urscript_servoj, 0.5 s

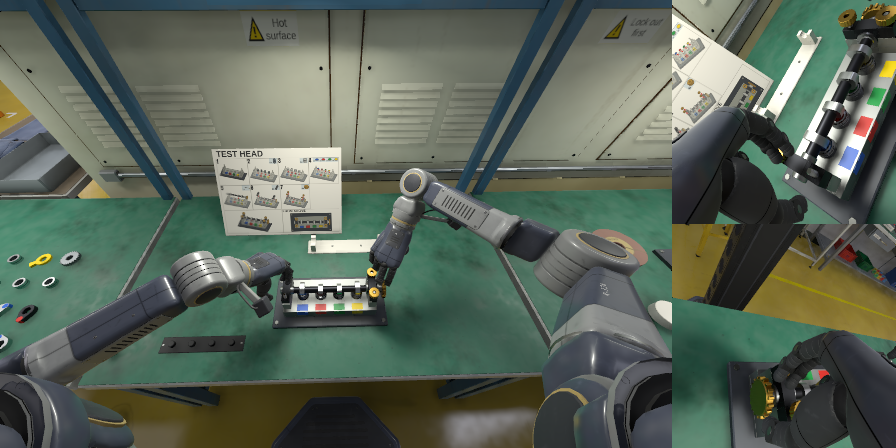R joints 34 72 -90 68 107 -97 -111, 436 -146 142, 0 0 -100, -83 55 1, 36, tips 15 22 124, 23 72 125, 6 73 126, -10 40 66, -22 40 60. L joints 72 60 -107 122 42 -58 23, 397 138 146, 0 0 -100, -83 56 0, 40, tips 15 -19 124, 24 -74 126, 6 -75 125, -10 -40 66, -21 -39 60. Torso joints 653. Base. Camera 112 -1 711, 66 -1 -75, -2 -100 0
servoj([0.5938, 1.2480, -1.5687, 1.1954, 1.8736, -1.6942, -1.9372]) # right
rq_move(160) # right
set_thumb([0.015, 0.022, 0.124]) # right
set_index([0.023, 0.072, 0.125]) # right
set_middle([0.006, 0.073, 0.126]) # right
set_ring([-0.010, 0.040, 0.066]) # right
set_little([-0.022, 0.040, 0.060]) # right
servoj([1.2508, 1.0404, -1.8616, 2.1227, 0.7340, -1.0184, 0.4027]) # left
rq_move(148) # left
set_thumb([0.015, -0.019, 0.124]) # left
set_index([0.024, -0.074, 0.126]) # left
set_middle([0.006, -0.075, 0.125]) # left
set_ring([-0.010, -0.040, 0.066]) # left
set_little([-0.021, -0.039, 0.060]) # left
set_torso([0.653])
set_base([0.000, 0.000, 0.0000])

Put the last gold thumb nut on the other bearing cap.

servoj([0.2801, 1.3075, -1.6102, 0.9830, 1.8221, -1.8609, -2.3526]) # right
rq_move(161) # right
set_index([0.023, 0.073, 0.125]) # right
set_middle([0.006, 0.073, 0.125]) # right
set_little([-0.021, 0.040, 0.060]) # right
servoj([1.6070, 1.3200, -2.0122, 2.0013, 1.3789, -0.6722, -0.3810]) # left
set_base([0.000, 0.000, 0.0004])
